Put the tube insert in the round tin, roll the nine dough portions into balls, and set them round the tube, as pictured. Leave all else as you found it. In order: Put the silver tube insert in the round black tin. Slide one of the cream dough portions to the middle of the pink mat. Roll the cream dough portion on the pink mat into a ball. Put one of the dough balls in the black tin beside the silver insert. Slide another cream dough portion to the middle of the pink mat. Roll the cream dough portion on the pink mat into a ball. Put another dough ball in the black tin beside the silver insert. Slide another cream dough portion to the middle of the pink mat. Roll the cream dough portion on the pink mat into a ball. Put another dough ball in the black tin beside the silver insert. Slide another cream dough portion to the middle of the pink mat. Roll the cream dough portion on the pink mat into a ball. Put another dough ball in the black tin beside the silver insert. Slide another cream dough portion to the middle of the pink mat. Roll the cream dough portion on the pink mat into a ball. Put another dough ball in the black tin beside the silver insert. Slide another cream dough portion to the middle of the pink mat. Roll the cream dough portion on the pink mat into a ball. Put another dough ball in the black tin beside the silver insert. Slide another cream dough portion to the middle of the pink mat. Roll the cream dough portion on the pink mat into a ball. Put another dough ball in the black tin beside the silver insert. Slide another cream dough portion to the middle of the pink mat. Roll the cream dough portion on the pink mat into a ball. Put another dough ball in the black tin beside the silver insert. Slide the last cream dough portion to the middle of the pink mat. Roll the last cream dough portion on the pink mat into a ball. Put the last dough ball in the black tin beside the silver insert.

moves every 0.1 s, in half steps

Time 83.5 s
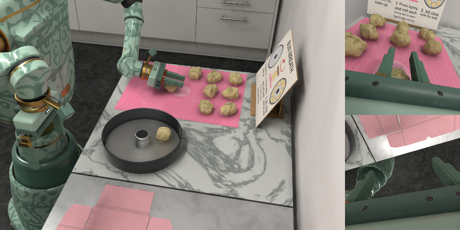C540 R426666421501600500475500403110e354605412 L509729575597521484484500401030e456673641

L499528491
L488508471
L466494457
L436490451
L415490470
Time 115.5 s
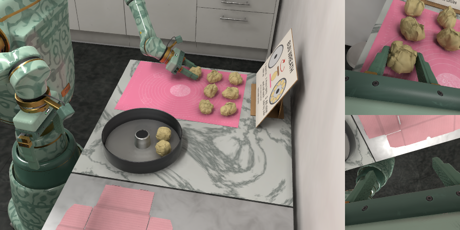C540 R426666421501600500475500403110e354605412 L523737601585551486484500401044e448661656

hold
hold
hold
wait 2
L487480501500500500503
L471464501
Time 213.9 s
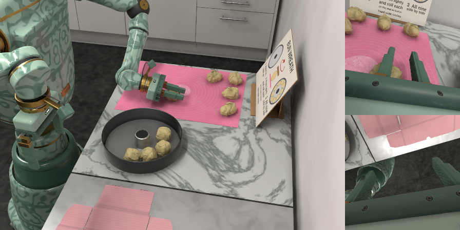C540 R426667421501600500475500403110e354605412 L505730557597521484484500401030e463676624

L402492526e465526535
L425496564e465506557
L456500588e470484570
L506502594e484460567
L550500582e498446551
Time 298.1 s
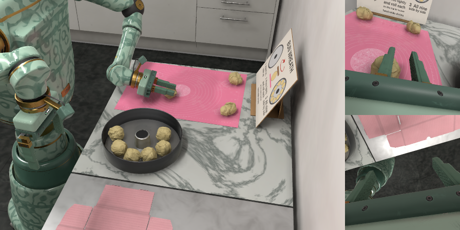C540 R426667421501600500475500403110e354605412 L498729565596521485484500401030e456679634

L492498590
L536500585
L572504561
L591508530
L592510487e534486467
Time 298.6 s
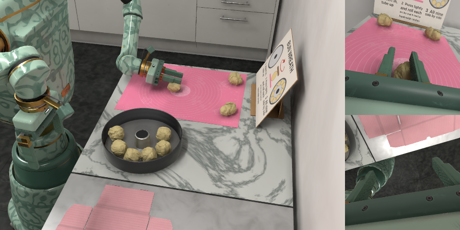C540 R426666421501600500475500403110e354605412 L509729582597520484484500401030e455670644

L583510453e542500442
L553508422e536518431
L513504408e525530430
L464498415e509534447
L428492434e494536469
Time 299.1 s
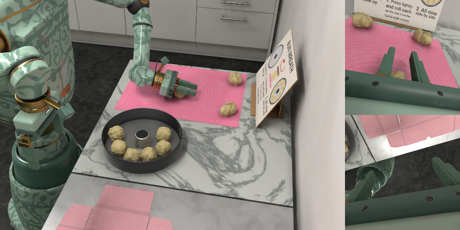C540 R426667421501600500475500403110e354605412 L518731563597521485484500401030e463674628

L409490470e479534498
L402490506e468528523
L413492546e464512548
L436494573
L480498587
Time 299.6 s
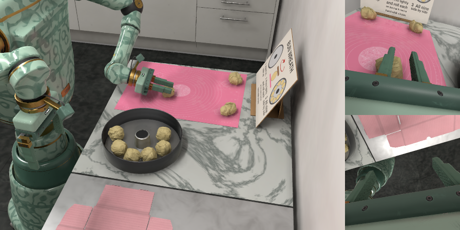C540 R426667421501600500475500403110e354605412 L496728568596521484484500401030e455678637

L523500588
L559504565
L576506535e517466505
L565506510e522480490
L543502497e516490487
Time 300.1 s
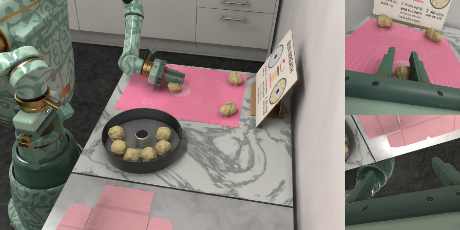C540 R426667421501600500475500403110e354605412 L510729582597520484484500401030e456669643

L518482494
L498464495
L470470478
L444486459
L431496449
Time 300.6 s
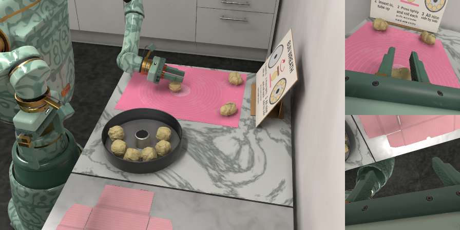C540 R426666421501600500475500403110e354605412 L506724576596521484484500401030e456669643

L434496450
L459496469
Le502506490
L498500499
hold
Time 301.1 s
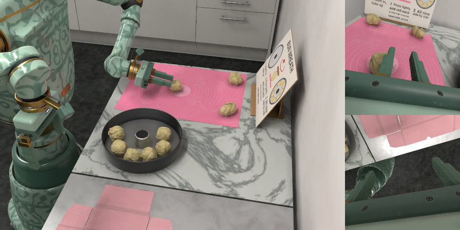C540 R426666421501600500475500403110e354605412 L497724570597521485484500401030e456675639

L502500505
L515504530
L527510553
L519522541
L507530518
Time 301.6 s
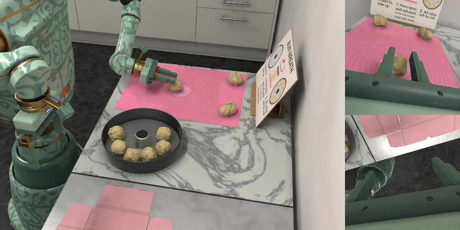C540 R426666421501600500475500403110e354605412 L501725577597521485484500401030e454672643

L508518521
L518502538e498476519
L547500548e506464518
L578504542
L593510511
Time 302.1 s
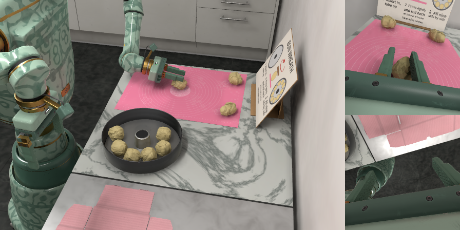C540 R426666421501600500475500403110e354605412 L511729586597520484484500401030e455667646

L592512478
L569512440
L541512415e538522427
L495504409e525526437
L453492417e507528457
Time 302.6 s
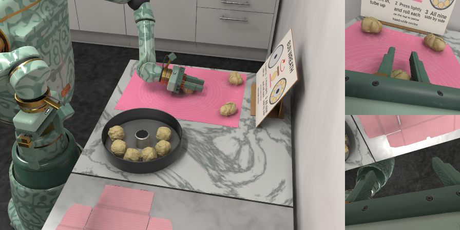C540 R426667421501600500475500403110e354605412 L526731571597521484484500401030e463670631

L418488448e490528487
L402488480e477528512
L404490520e469518537
L418490554e466502555
L450494581
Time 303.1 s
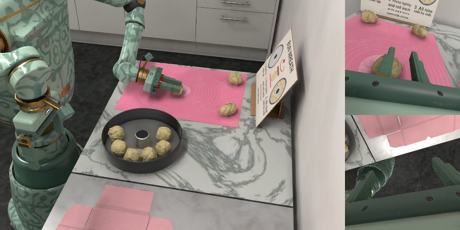C540 R426667421501600500475500403110e354605412 L503728569596521485484500401030e458675637

L489500591
L537502581
L572504561
L591508526e522474490
L596510489e536490461
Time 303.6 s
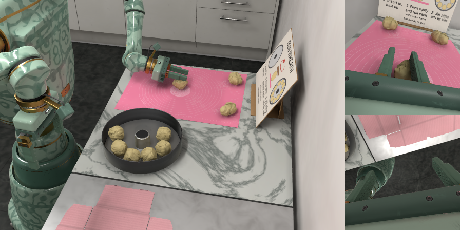C540 R426666421501600500475500403110e354605412 L515729587597520484484500401030e456666645

L580512451e540508441
L552510424
L508502410
L467494414
L434492441
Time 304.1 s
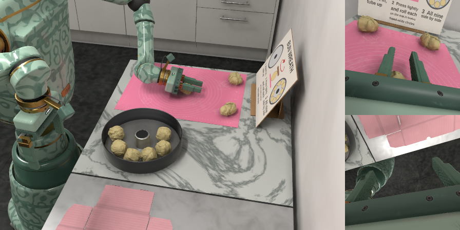C540 R426667421501600500475500403110e354605412 L524730568597521485484500401030e463671631

L419492470e487522499
L431492494e487514510
L454492506
L475478507
L486466503
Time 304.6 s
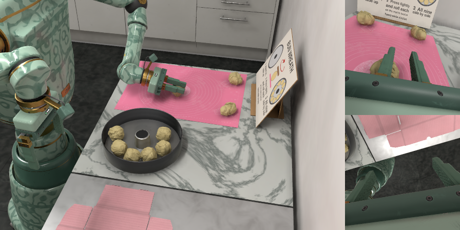C540 R426667421501600500475500403110e354605412 L509728565596521484484500401030e460674633

L457472495
L428488491
L444496493
L479498498
hold
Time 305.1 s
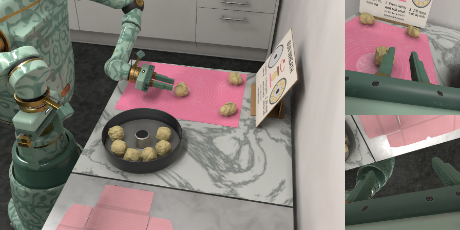C540 R426666421501600500475500403110e354605412 L498723564597521485484500401030e457678635

hold
hold
L544508508e518478494
L590516514e528464490
L608516516e529464488
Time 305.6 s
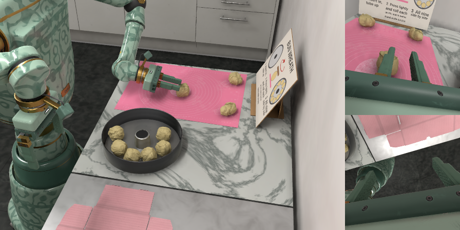C540 R426666421501600500475500403110e354605412 L508725565597520485484500401030e460674634

L600518516e524474484
L561524511
L517528501
L492514479
L478498460
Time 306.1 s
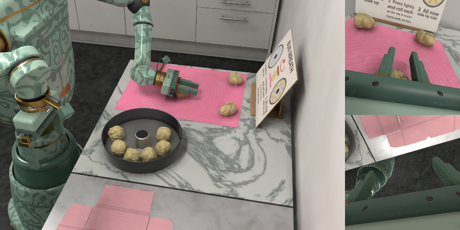C540 R426666421501600500475500403110e354605412 L521731566597520484484500401030e463673629

L449492452
L418490458
L404490491e476528511
L406490527e470516535
L429498565e467500558
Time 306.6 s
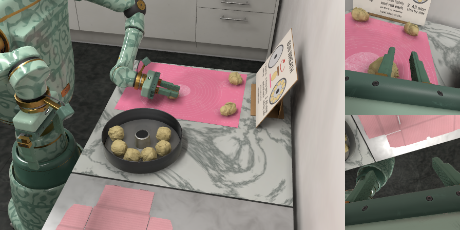C540 R426667421501600500475500403110e354605412 L501728561596521484484500401030e458679630

L460502589e470480570
L509502591e483458565
L553500579e497448547
L584504549e512458518
L597508513e525476487
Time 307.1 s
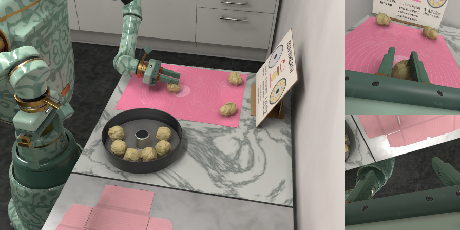C540 R426666421501600500475500403110e354605412 L506729581597520484484500401030e456669643

L591508471e536494457
L574508438
L536506415
L492500407
L446494423
